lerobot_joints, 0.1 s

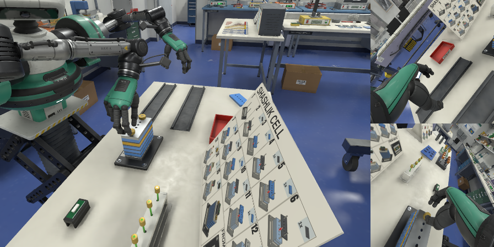R joints 120 17 -105 101 98 -115 162, 437 -75 140, 0 -1 -100, 9 -100 1, 30, tips 15 25 124, 24 69 125, 6 69 125, -10 40 66, -21 39 60. L joints 71 102 -47 131 91 -63 24, 414 322 183, 1 -1 -100, -98 20 -1, 77, tips 15 -1 124, 24 -93 126, 6 -93 125, -10 -40 66, -21 -39 60. Torso joints 230. Base. Camera 777 -516 496, -30 78 -54, 93 36 0
{"right_j1.pos": 120.3, "right_j2.pos": 17.4, "right_j3.pos": -105.2, "right_j4.pos": 100.7, "right_j5.pos": 98.3, "right_j6.pos": -114.7, "right_j7.pos": 161.9, "right_grip.pos": 31, "right_thumb_x.pos": 15.1, "right_thumb_y.pos": 24.7, "right_thumb_z.pos": 124.1, "right_index_x.pos": 23.6, "right_index_y.pos": 69.2, "right_index_z.pos": 125.1, "right_middle_x.pos": 6.2, "right_middle_y.pos": 69.2, "right_middle_z.pos": 125.0, "right_ring_x.pos": -10.0, "right_ring_y.pos": 40.2, "right_ring_z.pos": 66.2, "right_little_x.pos": -21.4, "right_little_y.pos": 39.1, "right_little_z.pos": 59.7, "left_j1.pos": 70.5, "left_j2.pos": 101.7, "left_j3.pos": -47.1, "left_j4.pos": 131.4, "left_j5.pos": 90.9, "left_j6.pos": -63.2, "left_j7.pos": 23.6, "left_grip.pos": 80, "left_thumb_x.pos": 15.2, "left_thumb_y.pos": -1.0, "left_thumb_z.pos": 124.2, "left_index_x.pos": 23.8, "left_index_y.pos": -93.0, "left_index_z.pos": 125.6, "left_middle_x.pos": 5.8, "left_middle_y.pos": -92.6, "left_middle_z.pos": 125.3, "left_ring_x.pos": -9.8, "left_ring_y.pos": -39.8, "left_ring_z.pos": 66.3, "left_little_x.pos": -21.5, "left_little_y.pos": -39.3, "left_little_z.pos": 59.9, "t1.pos": 230.4, "forward.pos": 0.0, "left.pos": 0.0, "turn_left.pos": 0.0}

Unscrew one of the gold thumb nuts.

{"right_j1.pos": 122.8, "right_j2.pos": 15.3, "right_j3.pos": -107.6, "right_j4.pos": 99.4, "right_j5.pos": 103.3, "right_j6.pos": -113.3, "right_j7.pos": 165.7, "right_grip.pos": 31, "right_thumb_x.pos": 15.2, "right_thumb_y.pos": 24.4, "right_thumb_z.pos": 124.2, "right_index_x.pos": 23.6, "right_index_y.pos": 69.3, "right_index_z.pos": 125.1, "right_middle_x.pos": 6.2, "right_middle_y.pos": 69.3, "right_middle_z.pos": 125.0, "right_ring_x.pos": -10.3, "right_ring_y.pos": 40.2, "right_ring_z.pos": 66.7, "right_little_x.pos": -20.3, "right_little_y.pos": 38.9, "right_little_z.pos": 59.5, "left_j1.pos": 70.6, "left_j2.pos": 101.7, "left_j3.pos": -46.9, "left_j4.pos": 131.4, "left_j5.pos": 91.0, "left_j6.pos": -63.3, "left_j7.pos": 23.6, "left_grip.pos": 80, "left_thumb_x.pos": 15.3, "left_thumb_y.pos": -0.9, "left_thumb_z.pos": 124.2, "left_index_x.pos": 23.8, "left_index_y.pos": -93.0, "left_index_z.pos": 125.6, "left_middle_x.pos": 5.8, "left_middle_y.pos": -92.4, "left_middle_z.pos": 125.3, "left_ring_x.pos": -9.8, "left_ring_y.pos": -39.7, "left_ring_z.pos": 66.3, "left_little_x.pos": -21.3, "left_little_y.pos": -39.3, "left_little_z.pos": 59.9, "t1.pos": 229.8, "forward.pos": -0.1, "left.pos": 0.0, "turn_left.pos": 0.0}
